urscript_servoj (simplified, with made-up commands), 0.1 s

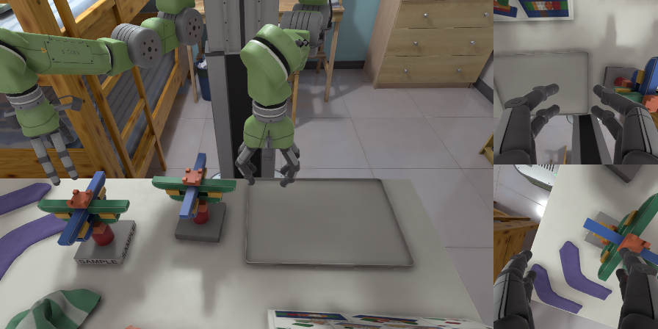R joints 35 -6 84 36 117 152 59, 448 -455 226, 0 1 -100, 92 39 0, 126, tips 18 -74 147, 18 74 147, -18 74 147, -18 -74 147. L joints -21 12 76 22 125 140 -133, 558 17 237, 2 0 -100, -16 -99 -1, 51, tips 18 34 147, 18 -33 147, -18 -33 146, -18 33 146. Torso joints 726. Base. Camera 1000 -44 688, -73 3 -69, 6 100 -3
right: servoj([0.6151, -0.1071, 1.4700, 0.6333, 2.0357, 2.6559, 1.0219])
right: rq_move(0)
right: set_thumb([0.018, -0.074, 0.147])
right: set_index([0.018, 0.074, 0.147])
right: set_middle([-0.018, 0.074, 0.147])
right: set_ring([-0.018, -0.074, 0.147])
left: servoj([-0.3666, 0.2166, 1.3236, 0.3804, 2.1853, 2.4489, -2.3141])
left: rq_move(152)
left: set_thumb([0.018, 0.034, 0.147])
left: set_index([0.018, -0.033, 0.147])
left: set_middle([-0.018, -0.033, 0.146])
left: set_ring([-0.018, 0.033, 0.146])
set_torso([0.726])
set_base([0.000, 0.000, 0.0000])

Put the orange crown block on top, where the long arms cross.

halt
